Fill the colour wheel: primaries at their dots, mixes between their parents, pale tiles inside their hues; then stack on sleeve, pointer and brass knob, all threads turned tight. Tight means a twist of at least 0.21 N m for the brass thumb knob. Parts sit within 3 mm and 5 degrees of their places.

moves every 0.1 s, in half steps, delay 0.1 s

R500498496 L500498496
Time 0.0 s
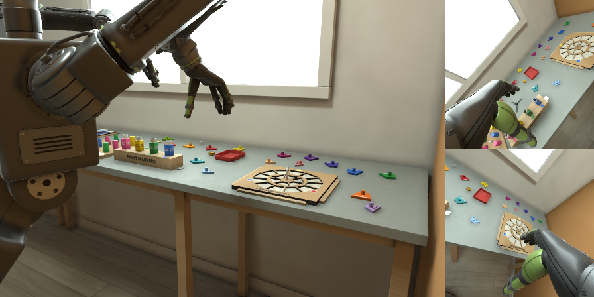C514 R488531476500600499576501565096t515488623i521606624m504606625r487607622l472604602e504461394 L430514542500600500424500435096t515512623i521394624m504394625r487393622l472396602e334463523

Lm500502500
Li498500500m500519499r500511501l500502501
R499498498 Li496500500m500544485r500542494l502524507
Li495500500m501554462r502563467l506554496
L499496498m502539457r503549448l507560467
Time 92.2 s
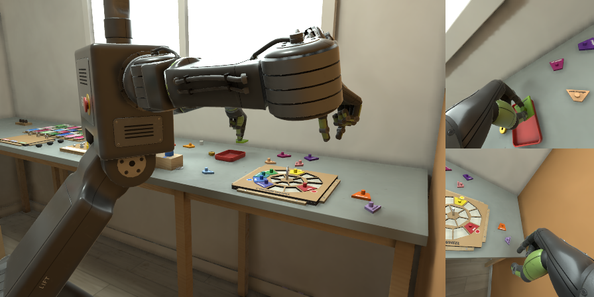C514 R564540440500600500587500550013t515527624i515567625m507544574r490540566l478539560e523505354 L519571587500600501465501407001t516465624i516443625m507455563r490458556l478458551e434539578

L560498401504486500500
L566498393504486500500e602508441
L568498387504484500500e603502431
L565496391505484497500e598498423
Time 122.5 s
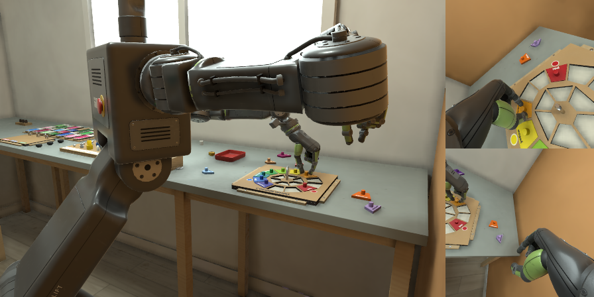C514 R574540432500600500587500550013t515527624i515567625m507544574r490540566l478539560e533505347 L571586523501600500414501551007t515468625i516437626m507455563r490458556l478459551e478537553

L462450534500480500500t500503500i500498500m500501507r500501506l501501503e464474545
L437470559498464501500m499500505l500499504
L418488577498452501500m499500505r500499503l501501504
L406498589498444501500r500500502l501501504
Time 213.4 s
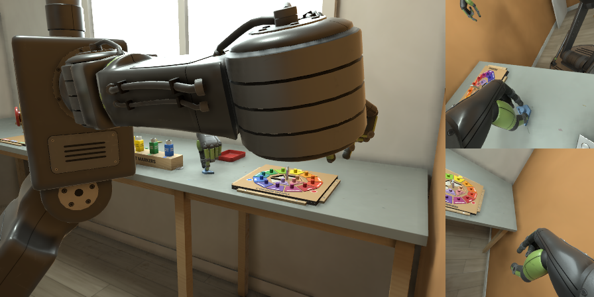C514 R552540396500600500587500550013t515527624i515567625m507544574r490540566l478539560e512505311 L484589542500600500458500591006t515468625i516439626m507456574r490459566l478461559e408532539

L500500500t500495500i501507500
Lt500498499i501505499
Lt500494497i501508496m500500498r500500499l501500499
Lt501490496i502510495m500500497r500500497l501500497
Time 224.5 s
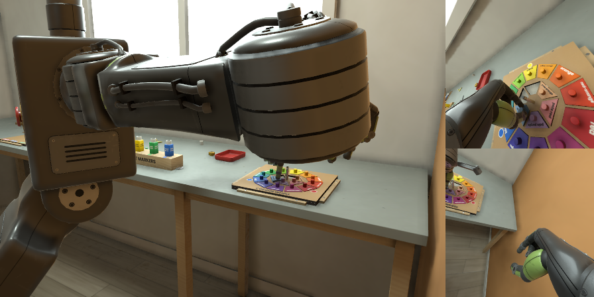C514 R552540396500600500587500550013t515527624i515567625m507544574r490540566l478539560e512505311 L545587512495600502485501401001t515465624i516443625m507455563r490457556l478459551e469535501

Lm500501503r500501502l500501502
L497500499499500498500m500501504r500501503l501501503
Lt501495499
hold
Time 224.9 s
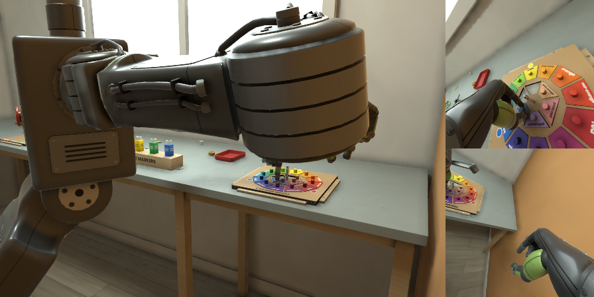C514 R552540396500600500587500550013t515527624i515567625m507544574r490540566l478539560e512505311 L545587512499600501485501401001t515465624i516442626m507456566r490458559l479460553e466537504

L496498500
hold
Lm500500501r500501501l500500501
Lt501496499i500504499
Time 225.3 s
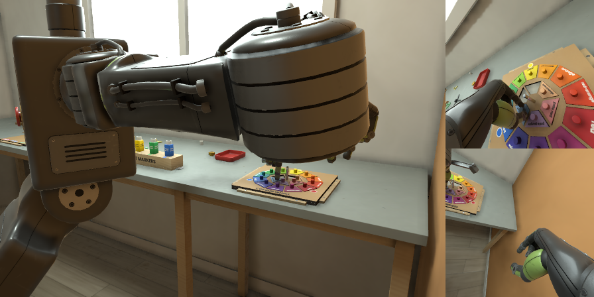C514 R552540396500600500587500550013t515527624i515567625m507544574r490540566l478539560e512505311 L544587512499600501485501401001t515465624i516442626m507456567r490459560l479460554e466537504

Lt500499500i500501500r500499500l501500500
L498498501500498500500t500501500i500499500m500500499r500499499l500500499
Lt500503500i500497500
L497494502t500505500i499495500
L490470506
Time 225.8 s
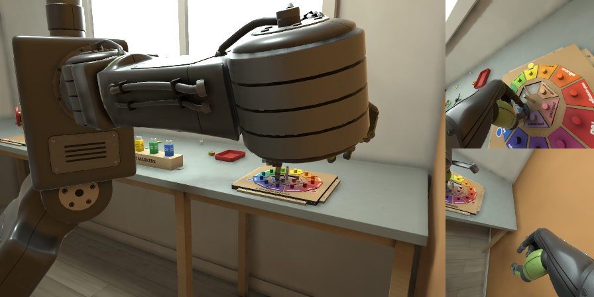C514 R552540396500600500587500550013t515527624i515567625m507544574r490540566l478539560e512505311 L545587512499600501486501401004t515467624i516440626m507456567r490458559l478460554e466537504

L480442517500504500500t500502500m500500502r500500502l500500502
L454428537500506500500m500502504r500500503l500500503
L426432560500506500500t501503500i500497500m500502504r500500503l500500503
L406456577499506498500t500503500m500501503e412494590
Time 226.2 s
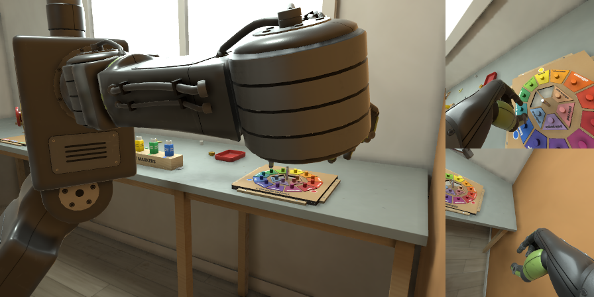C514 R552540396500600500587500550013t515527624i515567625m507544574r490540566l478539560e512505311 L538576518499600501483501401008t515470624i515436626m507457570r490458562l478460556e462534511

L397482585500508500500m499500502r500500502l500500502e400496586
L393496587500508500500e389498576
L393498587498508501500m500499502r500500502
L395498589498508501500r500501501l501501501
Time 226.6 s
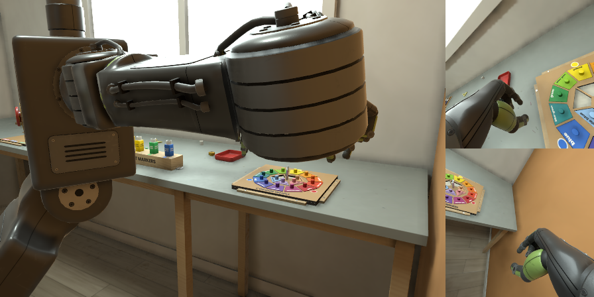C514 R552540396500600500586500550013t515527624i515567625m507544574r490540566l478539560e512505310 L516572536500600501478501403012t515473624i516434626m506458572r490458564l478460558e440533530

L396500590500508500500
L396500590500508500500r500501501
L397498592500508500500l500500501e382468524
L399498593500508500500r500501501e385460515
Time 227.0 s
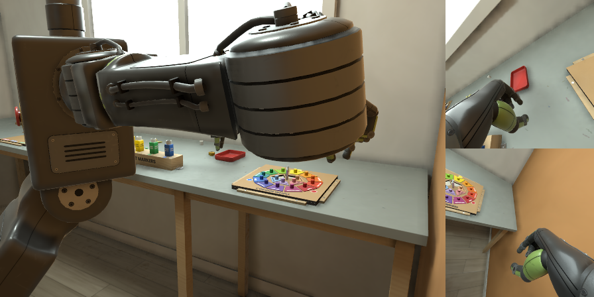C514 R552540396500600500587500550013t515527624i515567625m507544574r490540566l478539560e512505310 L494572555499600501472501404013t515473624i515434626m507457574r490459565l479461559e413531539

L400496594500508500500
L401496599500506500500
L403498600500506500500
L403498600499508498500
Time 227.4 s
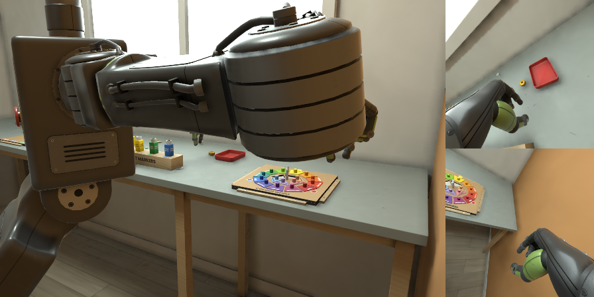C514 R552540396500600500587500550013t515527624i515567625m507544574r490540566l478539560e512505311 L472572576499600501466501406013t515473624i515434626m507457574r490460566l478461560e390523541

L403498600499508498500
L402498601500508500500
L402498598502508499500
L398496594502508499500
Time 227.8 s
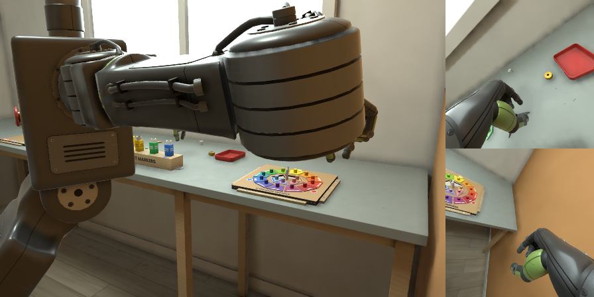C514 R552540397500600500587500550013t515527624i515567625m507544574r490540566l478539560e512505311 L451572598500600500460500408013t515473624i515434626m507457574r490460566l478461560e376515538

L392496585500508500500
L391498575500508500500
L391500563502506499500
L402510547503506501500
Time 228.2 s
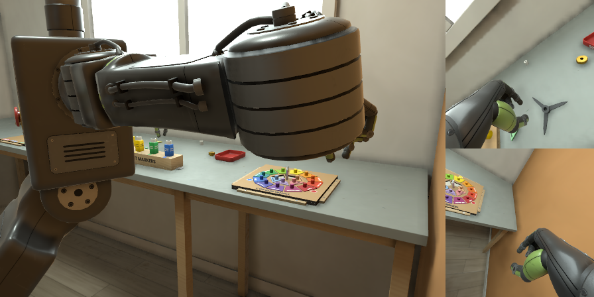C514 R552540397500600500587500550013t515527624i515567625m507544574r490540566l478539560e512505311 L428572616500600500455500410013t515473624i515434626m507457574r490460566l478461560e371512536

L421522531501506502500
L444536519
L465542512500502500500
L483532503
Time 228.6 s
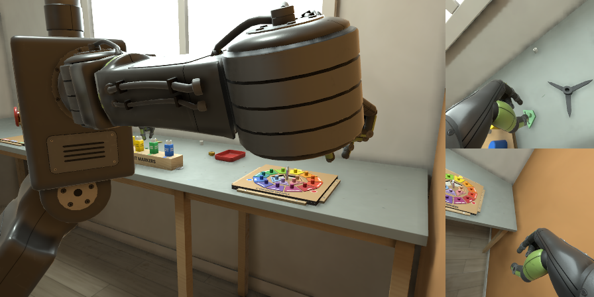C514 R552540397500600500587500550013t515527624i515567625m507544574r490540566l478539560e512505311 L412578623500600500453500412013t515473624i515434626m507457574r490460566l478461560e370511535

L493516500
L499504498
hold
hold
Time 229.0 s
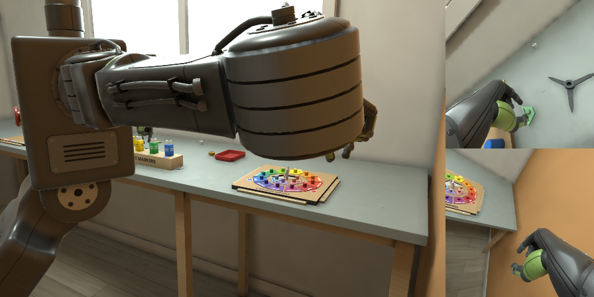C514 R552540397500600500587500550013t515527624i515567625m507544574r490540566l478539560e512505311 L410582624500600500452500412013t515473624i515434626m507457574r490460566l478461560e371513536

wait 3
L502496496
L504496495
hold
hold
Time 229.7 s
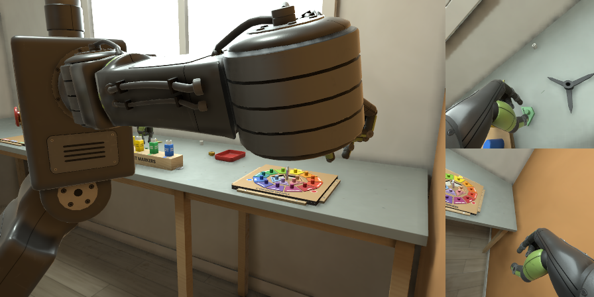C514 R552540397500600500587500550013t515527624i515567625m507544574r490540566l478539560e512505311 L411582623500600500452500412013t515473624i515434626m507457574r490460566l478461560e371513536

L499496498
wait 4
L499508498500502500500
L496518498
L496526498
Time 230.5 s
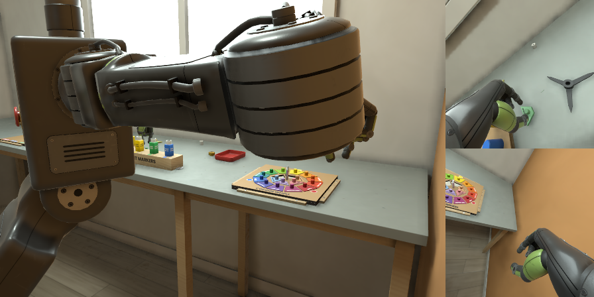C514 R552540397500600500587500550013t515527624i515567625m507544574r490540566l478539560e512505311 L411583623500600500452500412013t515473624i515434626m507457574r490460566l478461560e371513536

L499524498t500495500i500507500
L501518497
L499510498t500495500i500508500
Lt500495500i501507500
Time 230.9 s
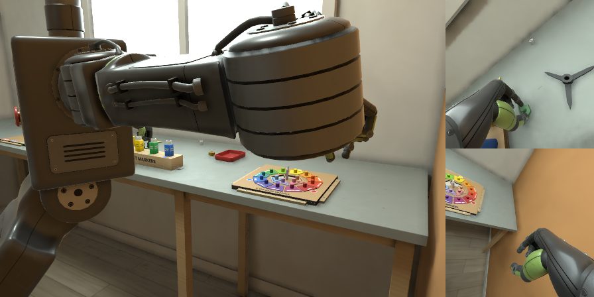C514 R552540397500600499587500550013t515527624i515567625m507544574r490540566l478539560e512505311 L410588623500600500452500412006t515469624i515440626m507457574r490460566l478461560e372516536

Lt500495500i501507500
Lt500499500i501504499
Lt500495498i501508497r500500499l500500499
Lt501491497i502511496m500500497r500500497l501500497
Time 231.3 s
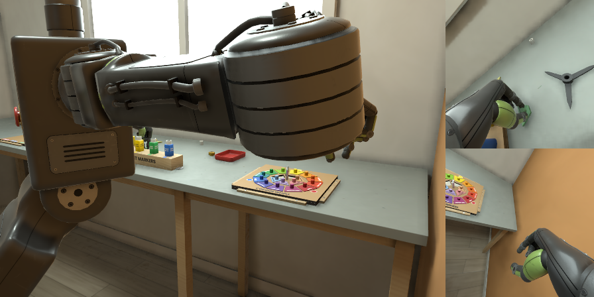C514 R552540397500600500587500550013t515527624i515567625m507544574r490540566l478539560e512505311 L410589623500600500452500412002t515468625i516444626m507457574r490460566l478461560e372516536

Lt501490497i501509497
L503492498t501489497i501510497m500500497r500500497l501500497
L510468494m500500497r500500497
L522442489501502502500m500500497r500500497l500500498
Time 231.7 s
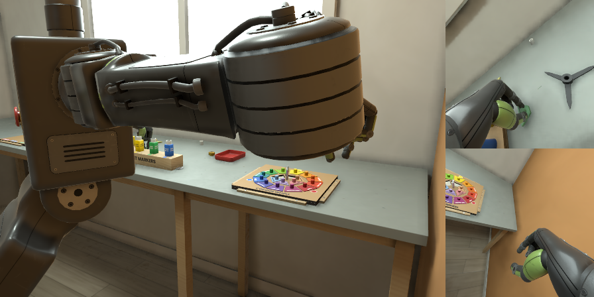C514 R552540397500600499587500550013t515527624i515567625m507544574r490540566l478539560e512505311 L411588623500600500452500412001t515466624i516445626m507457570r490460562l479461556e372516536

L549428477501506502500t502491497m500500497r500500497l500500498
L579432464501508502500
L600454449501510502500m500500497r500499497l500499498
L614480437501512502500
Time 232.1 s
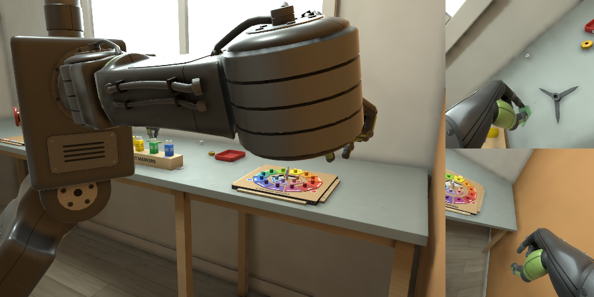C514 R552540396500600500587500550013t515527624i515567625m507544574r490540566l478539560e512505311 L423574618499600501448500415001t515467624i516445626m507457567r491460559l479460554e370511535

L615494424501512502500
L610496418501512502500m500499498r499499499l500499498
L604498412501512502500e522512510
L602498409501512502500e532516511
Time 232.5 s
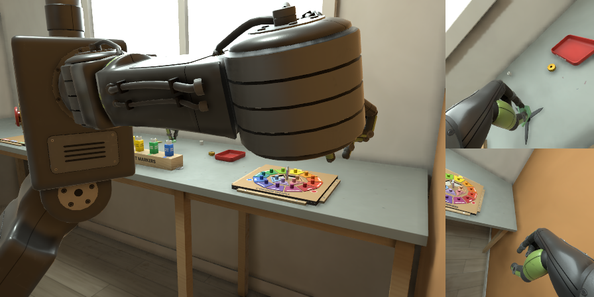C514 R552540397500600499587500550013t515527624i515567625m507544574r490540566l478539560e512505311 L448573602497600502440500420001t515467624i516445626m507456564r490459557l478459552e373514537

L602496406501512502500m500499499r500499499e540518513
L600500406501512502500e547528512
L601498407501512502500e557530513
L598500407501512502500
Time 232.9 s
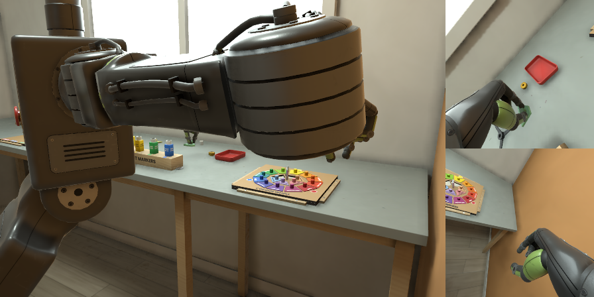C514 R552540397500600500587500550013t515527624i515567625m507544574r490540566l478539560e512505311 L470573582496600503433500425002t515467624i516445626m507455563r490458556l478459551e381518539

L600496410503514501500
L600496410501514502500
L601498412501512502500
L604498412503512501500
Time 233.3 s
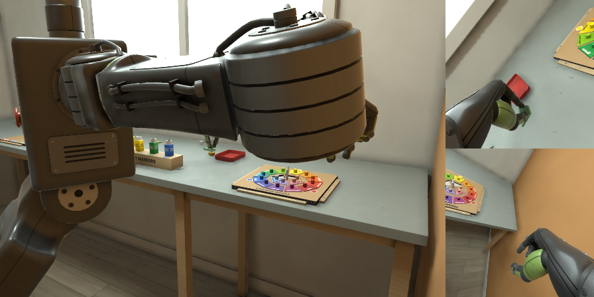C514 R552540397500600500587500550013t515527624i515567625m507544574r490540566l478539560e512506311 L492573563495600505426500432002t515467624i516445626m507455563r490458556l478459551e397525541

L603498415504512502500
L603498415504512502500
L604498417503512501500e606512471
L604498417503512501500e608504463
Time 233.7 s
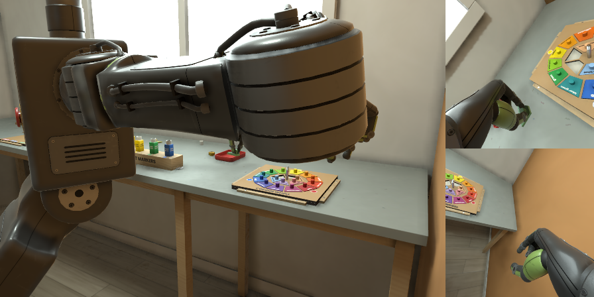C514 R552540396500600500587500550013t515527624i515567625m507544574r490540566l478539560e512506311 L515574545494600508421500439002t515467624i516445626m507455563r490458556l478459551e419531538

L602498418503512501500e606502455
L598498423503512501500e602500448
L587498432502510499500
L573500443500508500500
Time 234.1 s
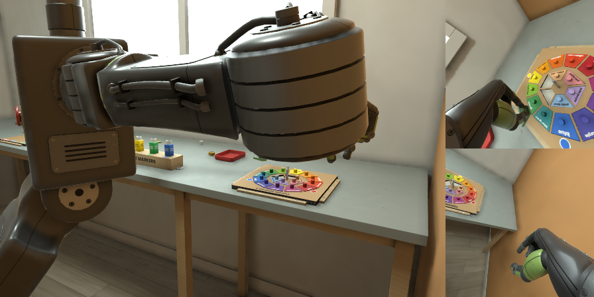C514 R552540396500600500587500550013t515527624i515567625m507544574r490540566l478539560e512505310 L538573528493599510416500446002t515467624i516445626m507455563r490458556l478459551e442532529

L552510458500506500500
L536524471502504499500
L519538484
L506542494
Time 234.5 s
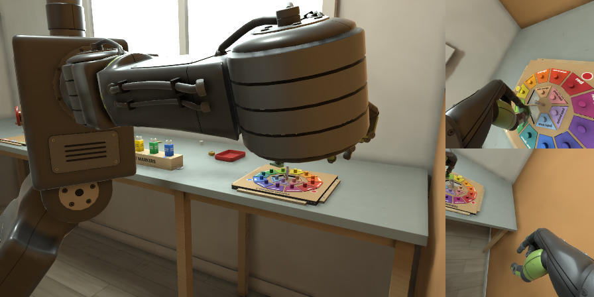C514 R552540396500600500587500550013t515527624i515567625m507544574r490540566l478539560e512505310 L549577519493599511414500449002t515467624i516445626m507455563r490458556l478459551e455532519

L500530500499502498500
L498516501
hold
hold
